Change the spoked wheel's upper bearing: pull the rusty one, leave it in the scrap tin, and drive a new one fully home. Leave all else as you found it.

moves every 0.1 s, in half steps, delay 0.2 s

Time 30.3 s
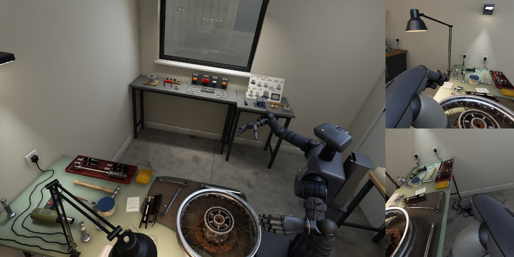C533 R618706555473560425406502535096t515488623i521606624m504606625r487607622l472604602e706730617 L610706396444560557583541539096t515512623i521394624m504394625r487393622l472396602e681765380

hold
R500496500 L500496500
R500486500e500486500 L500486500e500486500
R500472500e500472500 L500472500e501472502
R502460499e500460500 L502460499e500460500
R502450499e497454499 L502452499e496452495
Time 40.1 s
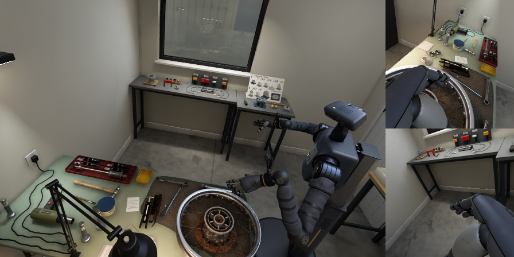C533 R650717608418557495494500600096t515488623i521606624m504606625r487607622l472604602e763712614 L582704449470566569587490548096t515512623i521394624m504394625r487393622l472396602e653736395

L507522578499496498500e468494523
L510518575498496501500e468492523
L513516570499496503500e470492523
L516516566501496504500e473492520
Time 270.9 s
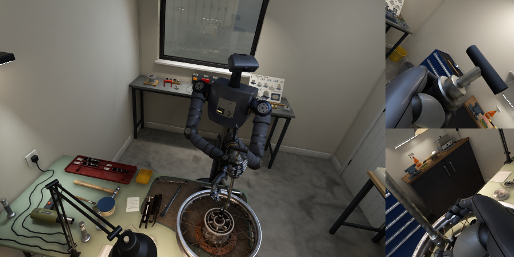C533 R566723431538542418409500459051t515513624i524580625m506580625r490540566l478539560e519702542 L560657415442507419418500558000t515457620i519448623m505452620r488452618l474434609e617711494

hold
Re494490494
R501496504e484474484
Re479460475
Re479454473
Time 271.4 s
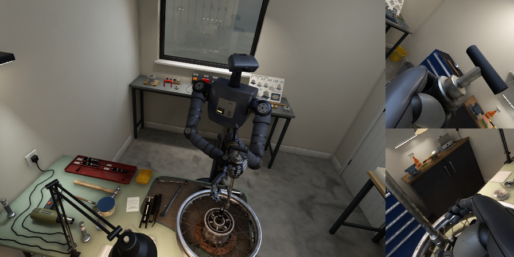C533 R566723431538542418409500458052t515513624i524580625m506580625r490540566l478539560e518701541 L560657415442507419418500558000t515457620i519448623m505452620r488452618l474434609e617711494

Re483452474
Rt500504500i500497500m500497500e487454475 Lt508466479i500521489r500501500
R503498501i500498500m500499500r500500499
R506500498t500502500i500498500m500498500
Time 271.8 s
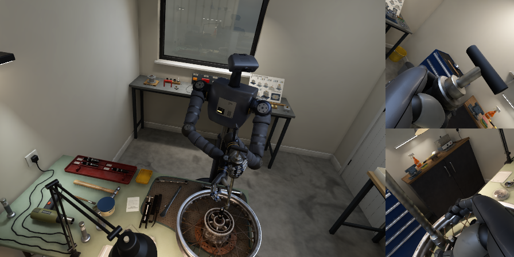C533 R566723431538542417409500459052t515513624i524580625m506580625r490540566l478539560e514692536 L560657415442507419418500558000t515457620i519448623m505452620r488452618l474434609e618711494

R508504491t500503500i500498500m500499500 Li500522488r500502499
R510506486t500508499i500496499m500496499r500500498l501500498e525494494
R513508483t500501500i500499500m500499500r500500501l501500500e531492492
R513508481t500506499i500497500m500497500r500500499l500500499
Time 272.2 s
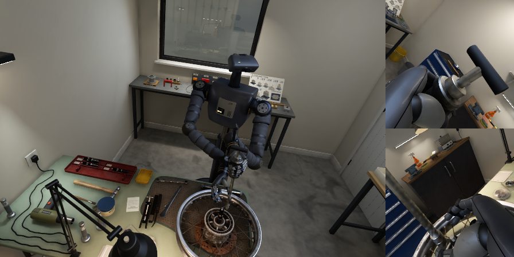C533 R567724430538542418409500459046t515516624i524578625m506578625r490540566l478539560e516688533 L560657415442507419418500558000t516457620i520448623m505452620r488451619l475434609e617711494

R511506488t500496501i500501501m500500501r500500501l500500501
R507500496e518508503
R502498499
hold
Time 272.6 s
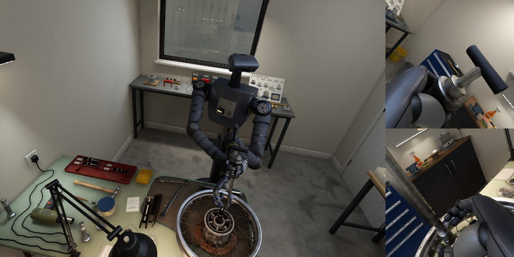C533 R569726425538542418409500458039t515521624i524575625m506575625r490540565l479539559e522687532 L560657415442507419418500558000t515457620i519448623m505452620r488452619l474434609e617711494

hold
Rt500505500i500496500m500497500
Rt500513500i500487500m500488500
Rt500513500i500487500m500488500
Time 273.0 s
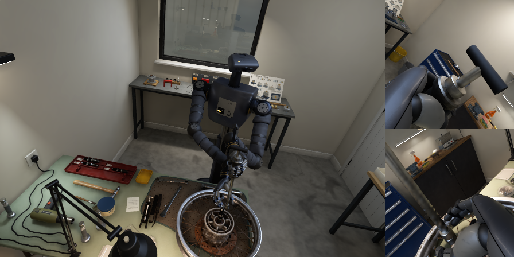C533 R570726425538542418409500458044t515517625i524576626m506576625r490540566l479539559e524688533 L560657415442507419418500558000t515457620i519448623m505452620r488452619l474434609e618711494

Rt500513500i500487500m500488500
Rt500505500m500494500
Rt500501499i500497499m500499499
Rt500507497i499496498m500498498
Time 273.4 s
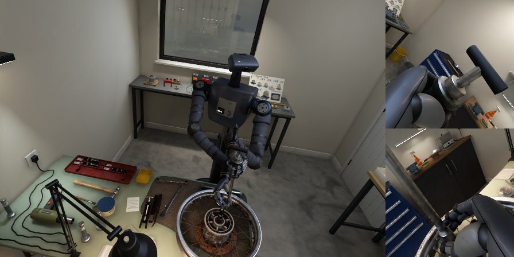C533 R570726425538543418409500459019t515530625i524563626m506563626r490540566l479539559e523688533 L560657415442507419418500558000t515457620i519448623m505452620r488452619l474434609e618711494

Rt501513496i499494498m500496498r500500497l500500498
Rt501517495i498492498m500494498l501500497
Rr500500497
Ri498491497m500493498r500500497l501501497
Ri499491497r500500497
